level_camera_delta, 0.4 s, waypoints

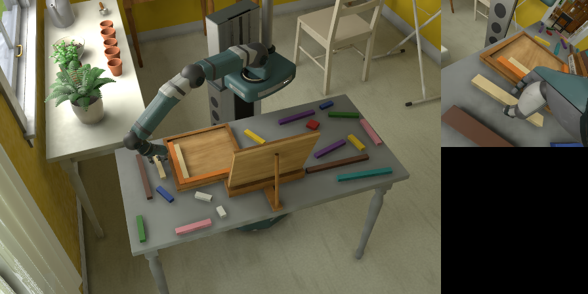R -359 1429 1310, -19 97 14, 93 14 35, 20, tips 15 22 124, 15 71 126, 6 43 74. Base. Camera 2216, -4 72 69, 100 5 0

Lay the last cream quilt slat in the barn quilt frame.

R499509500500500500499t500502500i500497500m500500500 B500500500
